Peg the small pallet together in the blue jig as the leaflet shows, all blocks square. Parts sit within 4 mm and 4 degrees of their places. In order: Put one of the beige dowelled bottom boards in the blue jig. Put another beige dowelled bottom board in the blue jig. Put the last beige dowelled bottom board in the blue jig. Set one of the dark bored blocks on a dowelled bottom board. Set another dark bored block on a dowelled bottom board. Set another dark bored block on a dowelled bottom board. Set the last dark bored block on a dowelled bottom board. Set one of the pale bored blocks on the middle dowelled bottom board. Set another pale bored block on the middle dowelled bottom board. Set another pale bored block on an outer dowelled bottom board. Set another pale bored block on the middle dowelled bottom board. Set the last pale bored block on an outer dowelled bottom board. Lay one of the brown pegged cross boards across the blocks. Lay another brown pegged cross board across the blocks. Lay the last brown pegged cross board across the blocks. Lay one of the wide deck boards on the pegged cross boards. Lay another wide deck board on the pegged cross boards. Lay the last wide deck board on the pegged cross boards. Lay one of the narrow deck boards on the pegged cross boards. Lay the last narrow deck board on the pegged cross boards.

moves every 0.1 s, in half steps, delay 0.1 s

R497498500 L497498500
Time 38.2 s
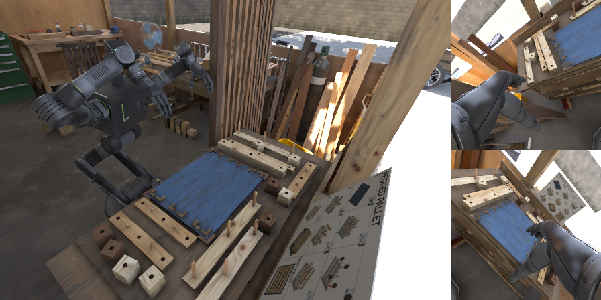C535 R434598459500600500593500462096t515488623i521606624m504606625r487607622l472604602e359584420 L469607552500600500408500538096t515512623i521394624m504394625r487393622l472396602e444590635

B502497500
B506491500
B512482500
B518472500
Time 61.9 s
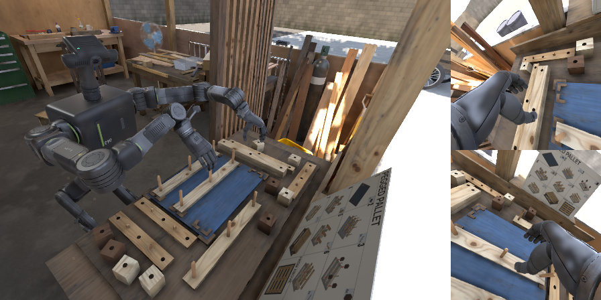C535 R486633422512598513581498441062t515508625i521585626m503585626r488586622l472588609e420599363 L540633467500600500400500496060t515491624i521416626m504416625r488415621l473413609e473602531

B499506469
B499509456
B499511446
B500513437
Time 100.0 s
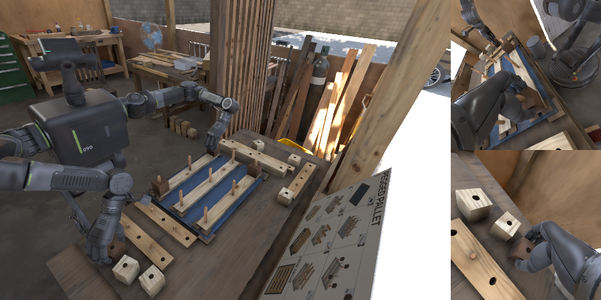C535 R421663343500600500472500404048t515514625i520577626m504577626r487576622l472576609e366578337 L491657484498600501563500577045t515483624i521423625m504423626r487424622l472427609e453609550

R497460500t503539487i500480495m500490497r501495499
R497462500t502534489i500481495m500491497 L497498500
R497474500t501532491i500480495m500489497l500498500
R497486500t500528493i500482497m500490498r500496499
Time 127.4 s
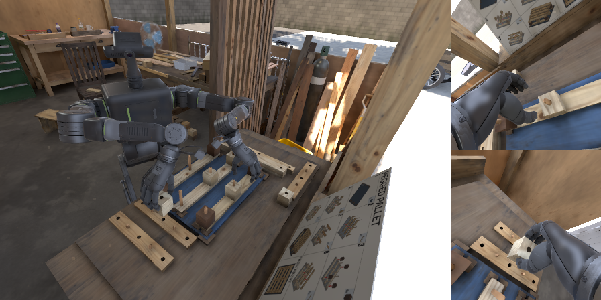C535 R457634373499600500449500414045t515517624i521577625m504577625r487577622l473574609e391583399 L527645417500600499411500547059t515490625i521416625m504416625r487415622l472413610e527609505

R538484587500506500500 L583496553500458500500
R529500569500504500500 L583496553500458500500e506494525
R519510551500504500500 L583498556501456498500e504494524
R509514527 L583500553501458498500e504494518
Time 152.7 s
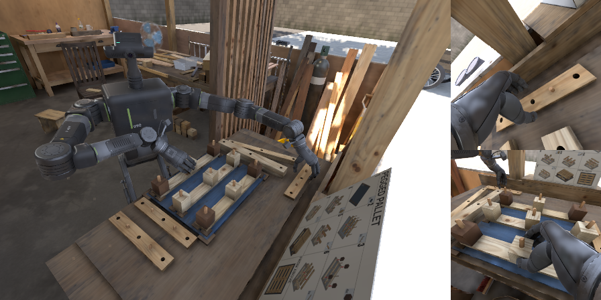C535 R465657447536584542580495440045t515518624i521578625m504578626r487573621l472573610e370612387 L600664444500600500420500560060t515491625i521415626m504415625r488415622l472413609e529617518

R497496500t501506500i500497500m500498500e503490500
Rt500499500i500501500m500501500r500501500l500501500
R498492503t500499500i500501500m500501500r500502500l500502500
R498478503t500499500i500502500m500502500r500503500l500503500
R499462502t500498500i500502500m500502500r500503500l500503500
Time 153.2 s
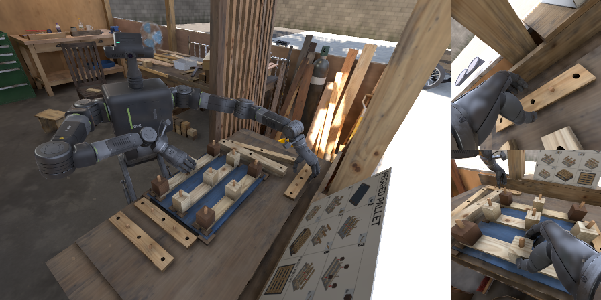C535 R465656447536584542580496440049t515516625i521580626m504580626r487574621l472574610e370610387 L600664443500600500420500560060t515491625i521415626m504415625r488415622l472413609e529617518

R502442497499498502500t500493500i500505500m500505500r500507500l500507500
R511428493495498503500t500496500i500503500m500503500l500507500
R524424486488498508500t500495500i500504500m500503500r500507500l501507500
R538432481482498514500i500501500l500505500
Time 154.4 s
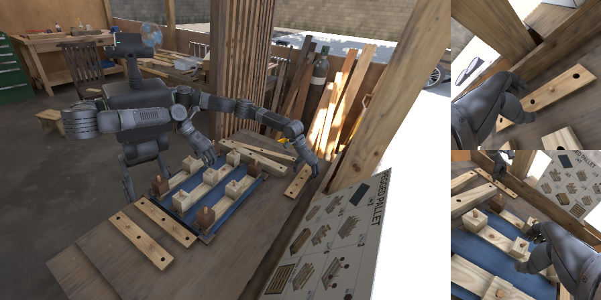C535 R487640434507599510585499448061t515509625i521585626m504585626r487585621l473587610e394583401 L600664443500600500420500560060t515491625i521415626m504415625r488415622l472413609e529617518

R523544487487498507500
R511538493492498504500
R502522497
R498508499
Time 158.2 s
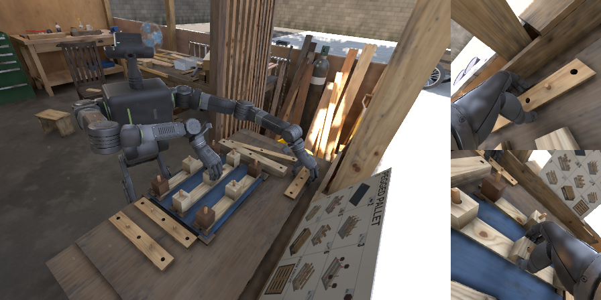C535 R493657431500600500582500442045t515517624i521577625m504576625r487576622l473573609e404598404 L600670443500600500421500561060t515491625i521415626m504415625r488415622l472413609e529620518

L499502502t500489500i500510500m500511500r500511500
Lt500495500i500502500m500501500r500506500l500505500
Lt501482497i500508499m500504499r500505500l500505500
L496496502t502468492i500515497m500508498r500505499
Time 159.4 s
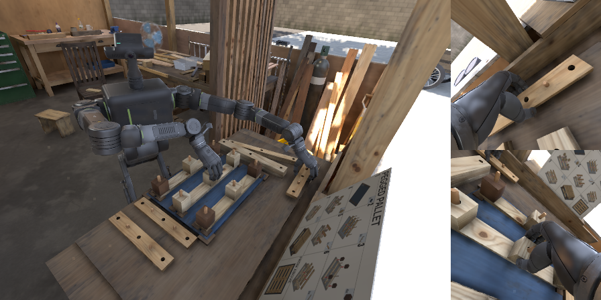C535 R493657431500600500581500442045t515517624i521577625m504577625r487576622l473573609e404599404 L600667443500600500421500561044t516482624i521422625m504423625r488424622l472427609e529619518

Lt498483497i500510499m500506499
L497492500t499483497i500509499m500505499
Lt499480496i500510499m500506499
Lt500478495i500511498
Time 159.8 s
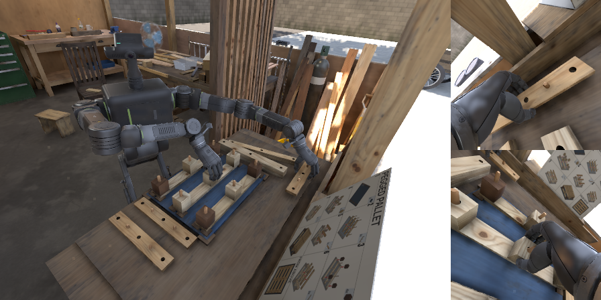C535 R493657431500600500581500442045t515517624i521577625m504576625r487576622l473573609e404599404 L600664443500600500421500561045t515483624i521423625m504423625r487423621l472427609e529618518

Rt502518497i500492499m500495499r500497499 L494494501t500476495i500512498m500507499
R496496502t500506500i500497500m500498500r500499500 L487486500500504500500
Rt500499500i500501500m500501500r500501500l500501500e503516500 L478476498500508500500
Rt500499500i500501500m500501500r500501500l500502500 L460462496500516500500m501507498
R497494500t500499500i500502500m500502500r500502500l500503500e503522500 L441450494500524500500e503482535
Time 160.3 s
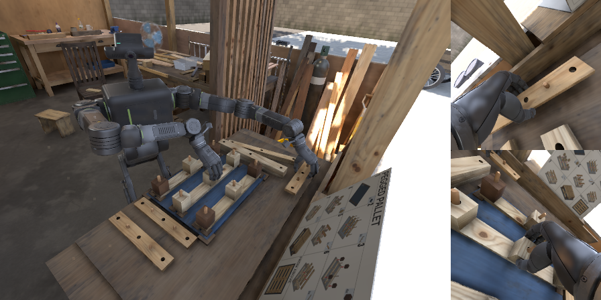C535 R493657431500600500581500442047t515515625i521577625m504577626r487577622l473573609e404599403 L599662443500600500422500563045t515483624i521423625m504423626r487423621l472427609e529617519

R497482500t500498500i500502500m500503500r500503500l500503500e502506501 L419440492500532500500e504480544
R496470499t500494500i500505500m500505500r500506500l500507500 L406438489500538500500e502480542
R489456491500504500500i500506500m500506500r500507500l500509501 L396442489500542500500
R482446481500512500500t500499500i500501500m500501500r501502500l500505500 L395442488500544500500
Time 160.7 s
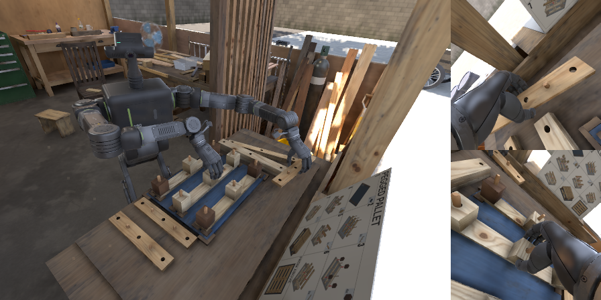C535 R493654431500600500581500442054t515512625i521581625m504581626r487581622l473578609e404601403 L586653441500600500435500576045t515483624i521423625m504423625r487423621l472427609e530614527

R472446468500522500500t500499500i500501500m500502500r501502500l500504500 L393446487502544501500
R459450455500530500500 L393448487500544503500
R451462443500536500500r500501500 L393456487500544503500
R444470435500542500500 L392462488499544502500
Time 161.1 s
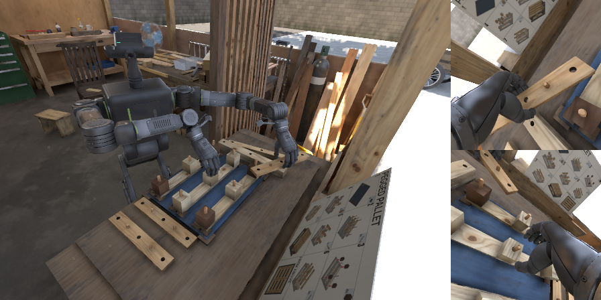C535 R487644424500600500572500431060t514509625i521584625m504585626r488585622l473587609e399594400 L564642439500600500462500593045t515483624i521423625m504423625r487423621l472427609e530612533

R442478431500544500500 L393474487500544500500
R441480430499544502500 L393482487500544500500
R441482430499544502500 L393490487500544503500e500498500
R441486433500544500500 L393496487500544503500
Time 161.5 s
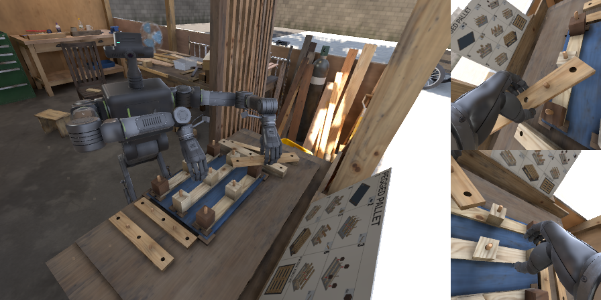C535 R477640411500600500550500413061t514509625i521584625m504585626r488585622l473587609e392591397 L544638436500600500490500599045t515483624i521423625m504423625r487423621l472427609e530612534

R442490431500544500500 L395498488500542503500
R441498430500544500500 L393496487500544500500
R441506430499544502500 L392496488500544500500
R439514432500544500500 L393496490500544500500
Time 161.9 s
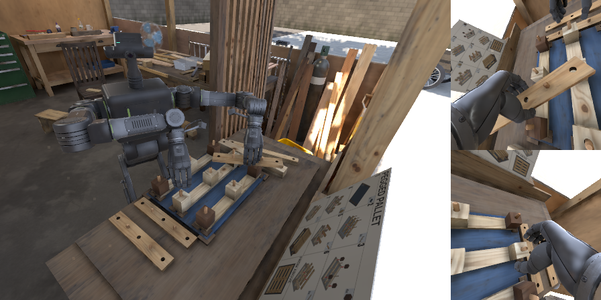C535 R466639398501600500523500403061t514509625i521584625m504585626r488585622l473587609e385591394 L525638434500600500518500598045t515483624i521423625m504423625r487423621l472427609e530612530

R443520434502544501500 L395498488499542502500
R442524431502546501500e472498490 L395498488499542502500e500502464
R444528432499544502500e475494493 L399500489500542500500
R442532431497544500500e475508490 L406502489500538500500t501476494
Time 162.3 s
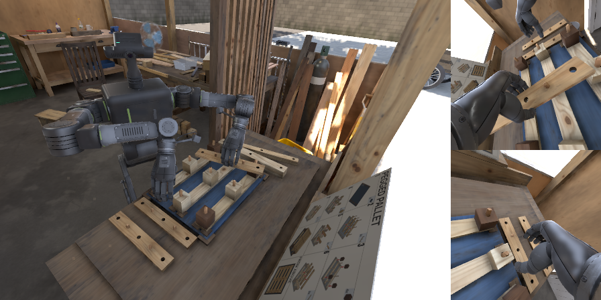C535 R456643385500600501494501400061t514509625i521584625m504585626r488585622l473587609e379591391 L505638432500600500545500589045t515483624i521423625m504423625r487423621l472427609e530613524

R441540433500544500500e475510490 L422508492500532500500
R441548433500544500500e481508492 L439514493502524501500
R442552431500544500500e485510493 L462516496500516500500
R443554434500542500500 L480514499
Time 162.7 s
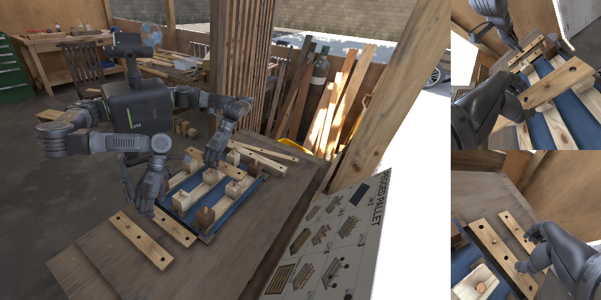C535 R445651372500600500465500406061t514509625i521584625m504585626r488585622l473587609e375593390 L491640430500600500562500579044t515482624i521423625m504423625r487423621l472427609e529614518

R449552442500538500500 L492508501499502502500
R454546451499532502500
R468536467499522502500
R479524478500514500500
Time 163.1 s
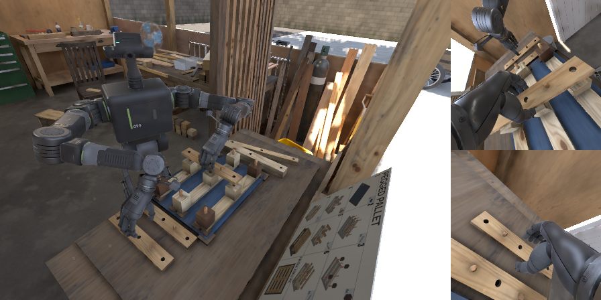C535 R436661362500600500444500417061t514509625i521584625m504585626r488585622l473587609e373598388 L490642430499600500563501577044t515482624i521423625m504423625r487423621l472427609e529615518

R490512490498508499500
hold
hold
hold
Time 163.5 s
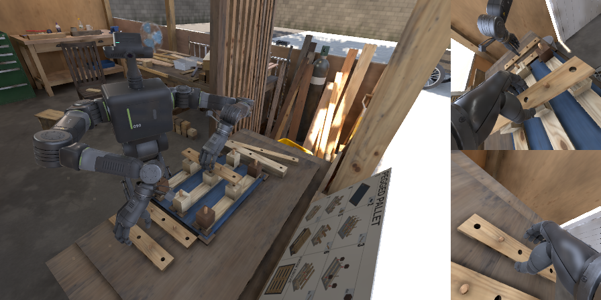C535 R434664359500600500440500420061t514509625i521584625m504585626r488585622l473587609e372600388 L490642430499600500563501577044t515482624i521423625m504423625r487423621l472427609e529615518

hold
hold
L499498502
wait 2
R496506502 L500500500
R496518502 L500506500500498500500
R496530502 L500512500
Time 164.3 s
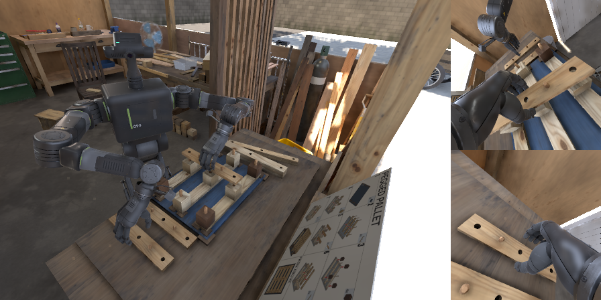C535 R434665360500600500440500420061t514509625i521584625m504585626r488585622l473587609e372600388 L490642430499600500563501577044t515482624i521423625m504423625r487423621l472427609e529616518

R497532500 L500518500498496499500
R499526502 L500526500
R499516502t501502500i500497500m500497500r500497500l500498500 L499532502
R500506500t501507500i500492500m500491500r500492500l500492500 L499530502
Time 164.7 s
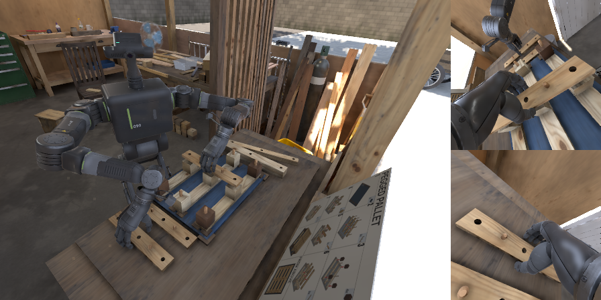C535 R434670360500600500440500420061t514509625i521584625m504585626r488585622l473587609e373603388 L491646430499600499562501579044t515482624i521423625m504423625r487423621l472427609e529617519

Rt500511500i500490500m500489500r500490500l499490500 L499524502
Rt500509499i499495499m501498499r500494500l499494500 L497512500
R496498502t501522495i499490498m501496498r500497500
R496498502502500501500t503536489i499483496m501492497r500495499l500499500
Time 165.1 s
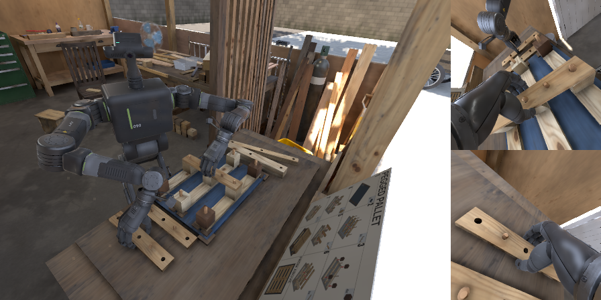C535 R434671359500600500440500420047t515515625i521577625m504577626r488576622l472577609e373603388 L491651430499600499562501579044t515482624i521423625m504423625r487423621l472427609e529619520

R497496500t503537488i500480496m500490498r500494499
R499494502t502538488i500476495m500487497l500498500
R499490502t501535489i500477495l500496500
R499480502t501531491i500480496m500489498
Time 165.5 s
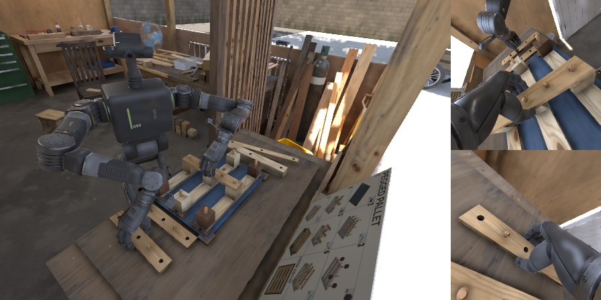C535 R434671360499600501440500420044t516518624i521577625m504577625r487576622l472575609e373603388 L491651430499600499562501579044t515482624i521423625m504423625r487423621l472427609e529619520

R497470500t500527493i500484497m500491498r501496499
R497462500t499522495i500487498m500493499
R497462500t499518496i500489498m500494499r500497499
R499474502t498516497i500490499m500495499
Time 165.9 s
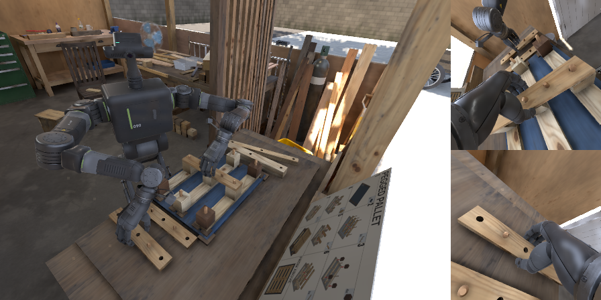C535 R434666360499600501440500420045t516517624i521577625m504577625r488576622l472573609e373600388 L491651430499600499562501579044t515482624i521423625m504423625r487423621l472427609e529619520

R499486502t498515498r500498500
Rt499517497i500489499
Rt500520496i500489498m500494499
Rt501521496r500497499
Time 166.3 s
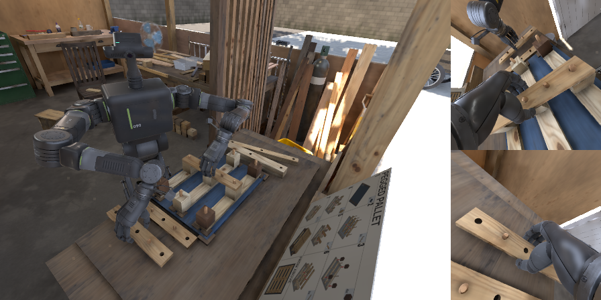C535 R434664360499600501440500420045t514516624i521576626m504576625r488577622l472573609e373599388 L491651430499600499562501579044t515482624i521423625m504423625r487423621l472427609e529619520

hold
hold
R498500499
Rt502521496
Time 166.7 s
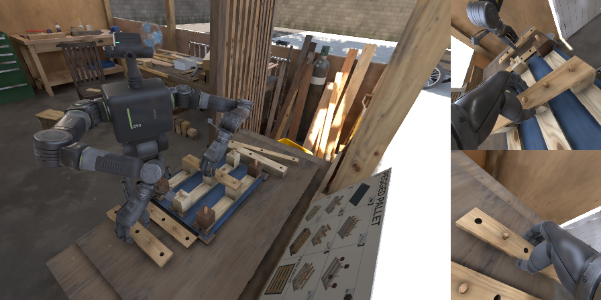C535 R434664360499600501440500420045t515516624i521576625m504576625r487576621l472573609e373599388 L491651430499600499562501579044t515482624i521423625m504423625r487423621l472427609e529619520

Lt502476495i499513498m499508498r501503500
hold
Rt501522496i499489498
hold
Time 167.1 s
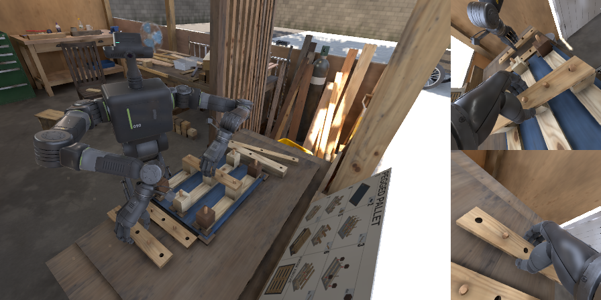C535 R434664359499600501440500420045t515516624i521576625m504576625r487576621l472573609e373600388 L491651430499600499562501579044t515482624i521423625m503423625r488423622l472427609e529619520

R502492507 Lt501488498i500506499m500504499r500502500
R509482515 L499498502t500499500i501500500m501500500r499500500
R522468527 L500490503t500501500i500499500m500499500r500499500l500499500
R535452540498500499500e534466515 L503474502t500501500i500498500m500498500r500498500l500498500
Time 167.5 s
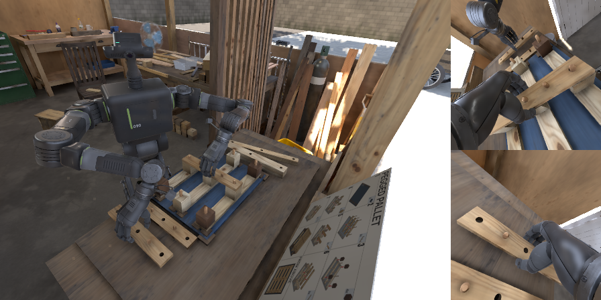C535 R435663360499600501440500420045t515516625i521576625m504576625r487576621l472573609e373599388 L491651430499600499562501579046t515483624i521422625m503422625r488423622l472427609e529619520

R549436554e546438526 L514454501500500500500t500501500i500498500m500498500r500497500l500497500
R557420566e562412541 L530436501t500502500i500498500m500497500r500497500l500496500e501488493
R564418574e568418549 L556434501t500507500i500494500m500494500r500494500l500489500e502474497
R569418577498500499500e569436552 L581436501t500507500
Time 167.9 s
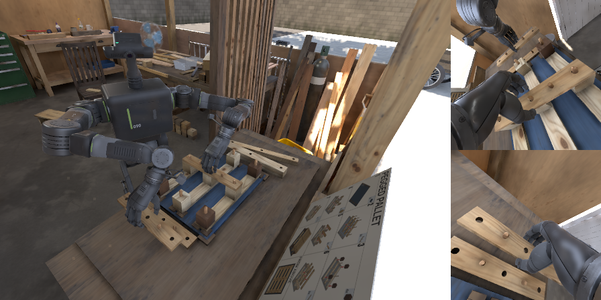C535 R445651371500600500440500420045t515516625i521576625m504576625r487576621l472573609e384585395 L495642430499600499562501579052t515486624i521419625m504419625r488419622l472423609e530616519

R570436579 L604446501r500496500l501494500
R570452579 L612454500
R564474571t500521496r501498500e570486550 L612460500501500498500l500498500
R554492561e555498541 L607464500
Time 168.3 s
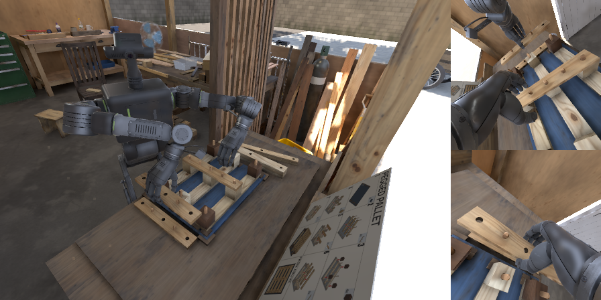C535 R459639386500600499440499420045t515516625i521576625m504576625r487576621l472573609e397580404 L514633430499600499562501579062t515492624i521415625m503415625r488414622l473414609e530612518

R535508543498498499500e541516522 L588470501
R519516525e526530506 L567476499
R505514509 L540486498
L516492500
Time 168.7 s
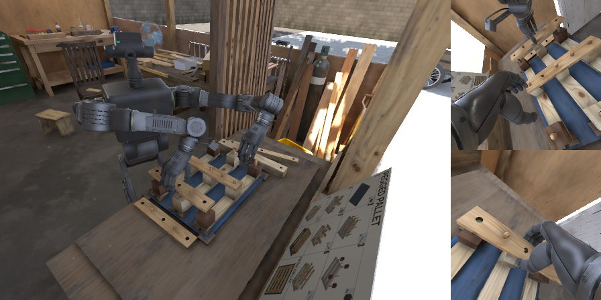C535 R466641393500600498441499419045t515516625i521576625m504576625r488576621l472573609e403583407 L531628430499600500562501579063t515492624i521414625m503415625r488414622l472412609e529609514

R498498503
L498496503
hold
hold
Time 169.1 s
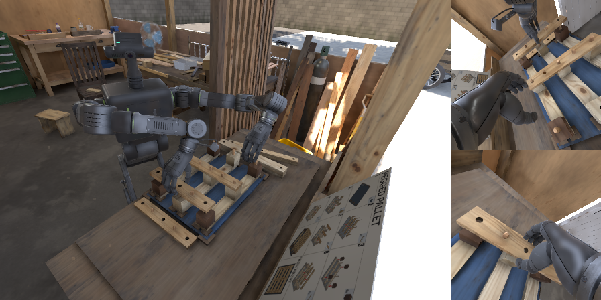C535 R466642394501600498441499419045t515516625i521576625m504576625r488576621l472573609e403583407 L532628430500600500562500579063t515492624i521414625m503415625r488414622l472412609e529608514

R497500498
R497502498502500501500e504518495
R497506500e505524494
R499510502502500504500e507526498
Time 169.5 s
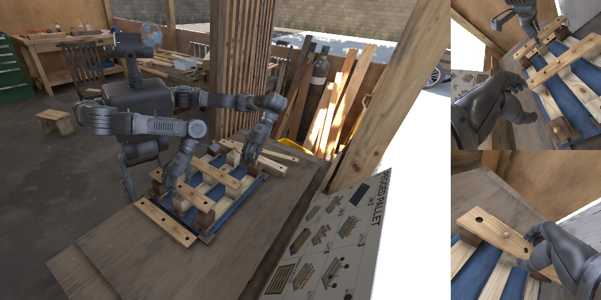C535 R466642393500600499441499419045t515516625i521576625m504576625r488576621l472573609e403584407 L532627430500600500562500579063t515492624i521414625m503415625r488414622l472412609e529608514

R496514502e505526497
R499522502e508530496
R497526500e502536491
R497534500
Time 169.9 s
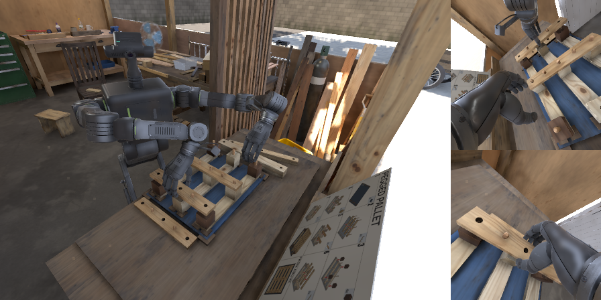C535 R466646393498600499441499419045t515516624i521576625m504576625r488577621l472573609e404589406 L532628430500600500562500579063t515492624i521414625m503415625r488414622l472412609e529608514

R496524502
R496516502
R496506502
hold
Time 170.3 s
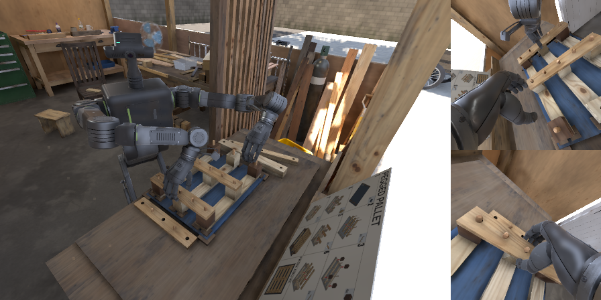C535 R466651393498600499441499419045t515516624i521576625m504576625r488577621l472573609e404593404 L532628430500600500562500579063t515492624i521414625m503415625r488414622l472412609e529608514

hold
Rt500516498i501491499m500496499r500498500
R497494500t500505500i500497500m500499500r500499500 L496498499t500499500r500501500l500501500
R497484500t500499500i500501500m500501500r500501500l500501500 L488498493i500501500m501501500
R494472501t500499500i499501500m500501500r500502500l500502500 L474500484
R481454498t500499500i500502500m500502500r500502500l500503500e484458500 L451502471499500502500t500499500m500501500
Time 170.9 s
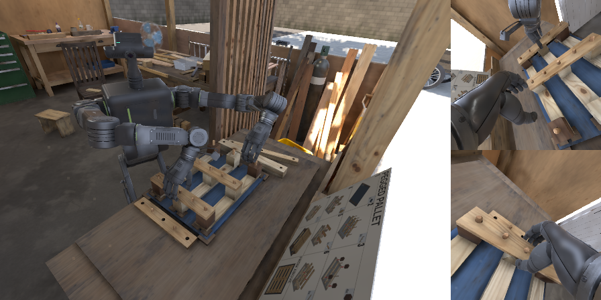C535 R466649393498600499441499419048t515514625i521578626m504578626r488578622l473574609e404592404 L531628428500600500562500579061t515492624i521415625m504415625r488415622l473413609e529609513

R464444494i500501500m500501500r500501500l500502500e468436498 L431506458496500502500
R437438489t500495500i500506500m500506500r500506500l501508500e447410496 L411508445495500503500
R416442484501498498500t500494500i500507500m500507500r500507500l500513500e423406490 L400508436495498503500
R395456481e404424480 L393512433493498505500
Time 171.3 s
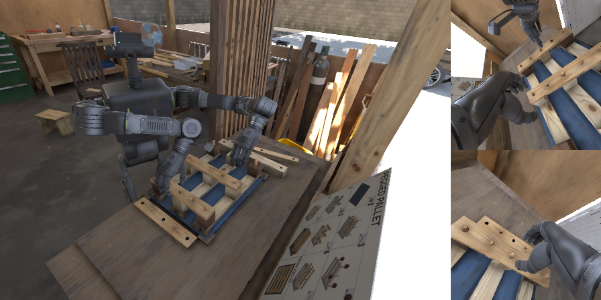C535 R459639392499600499441499419055t515512625i521581626m504582626r488582622l473580610e398582404 L519629420498600498562503579061t515491624i521415625m504416625r488415622l472413609e528610510

R382466478e394436480 L391510431493498505500
R378472477e391432493 L393510433493500505500
R378472477500502500500e391434503 L395510432493500505500
R378472480e386454499 L395512432493500505500
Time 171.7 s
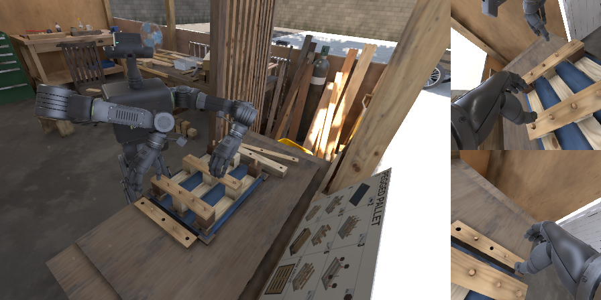C535 R434633387500600500442499419062t515508625i521585626m504585626r488585622l473588609e374564401 L496632406495600494561508579060t515491624i521415625m504416625r488415622l472413609e525612498

R378474480e381478492 L394512434493498505500
R391478480e390492494 L393510433493498502500
R405480481e402498499 L393510433493498502500
R430484488502500501500e428500501 L394512431492500504500
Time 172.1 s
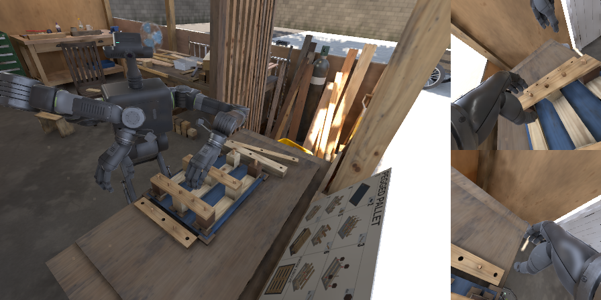C535 R416629384500600500441500419062t515508625i521585626m504585626r488585622l473588609e357561401 L478634394493599491560512579060t515491624i521415625m504416625r488415622l472413609e520613489

R452488493 L397514434493500505500
R477492497500500500500 L402526437493500505500
L408538442493498505500e450514440
R500498503 L420560449
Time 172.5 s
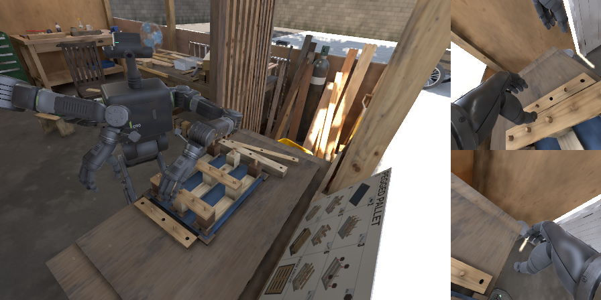C535 R407627382500600500441500419062t515508625i521585626m504585626r488585622l473588609e346562401 L459638381490599487560516579060t515491624i521415625m504416625r488415622l472413609e511614475

L434576458495500503500
L451584471496500502500
L465580480
L479562488
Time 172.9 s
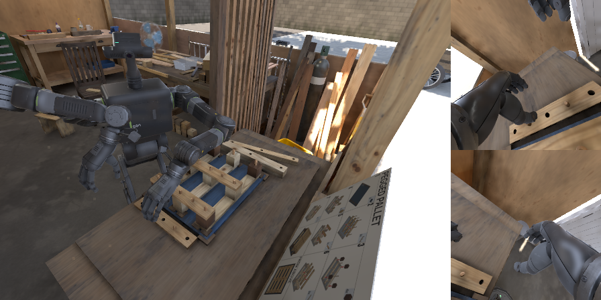C535 R407627382500600500441500419062t515508625i521585626m504585626r488585622l473588609e346562401 L447653373488598485559519578060t515491624i521415625m504416625r488415622l472413609e503621468

L487542494497500500500
L494520498
hold
hold
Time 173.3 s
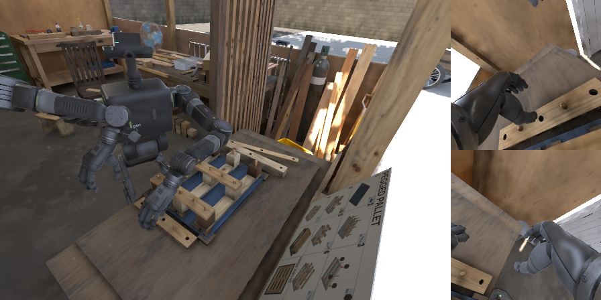C535 R407627382500600500441500419062t515508625i521585626m504585626r488585622l473588609e346562401 L444660372488598484559520578060t515491624i521415625m504416625r488415622l472413609e501626467

hold
hold
hold
R502496504 L502498504
L503498505
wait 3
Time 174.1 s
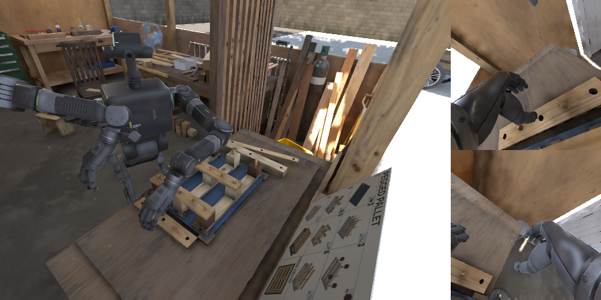C535 R407627382500600500441500419062t515508625i521585626m504585626r488585622l473588609e346562401 L445660372488598484559520578060t515491624i521415625m504416625r488415622l472413609e501626467

L500508503
L500520503
L502532504
L502532501499498502500
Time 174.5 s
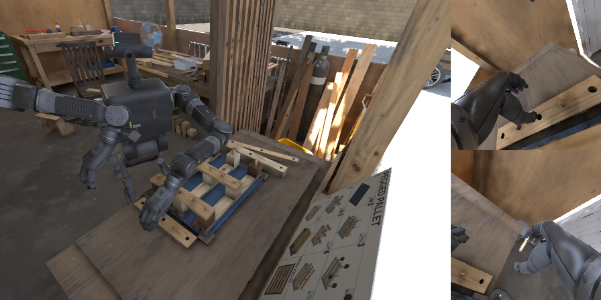C535 R407627382500600500441500419062t515508625i521585626m504585626r488585622l473588609e346562401 L445664372488598484559520578060t515491624i521415625m504416625r488415622l472413609e501628467

L502524501
L499514502
L497502498
L492500491
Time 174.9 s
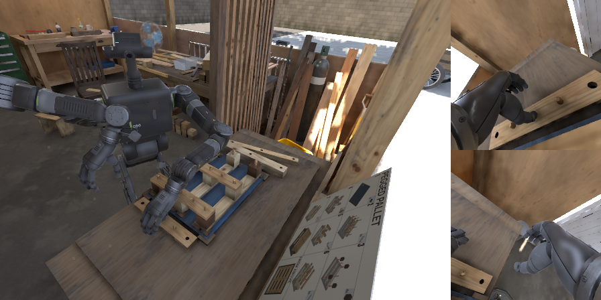C535 R407627382500600500441500419062t515508625i521585626m504585626r488585622l473588609e346562401 L445667372487598483558521579059t515490624i521415625m504416625r488415622l472413609e500630468

L490498487
L487496487
L492488491e493488489
L497476498
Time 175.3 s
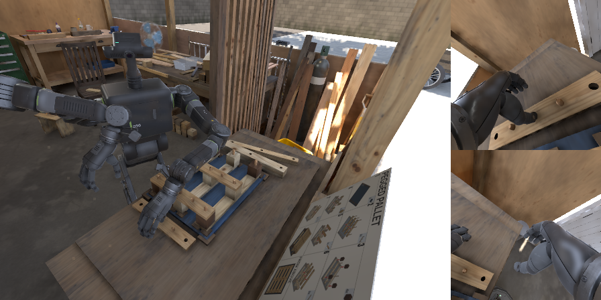C535 R407627382500600500441500419062t515508625i521585626m504585626r488585622l473588609e346562401 L443667369488598484558521579061t515492624i521415625m504416625r488415622l472413609e498630466

L502464507504500498500
L508464519508500493500
L513474528517500488500
L518492535521500483500
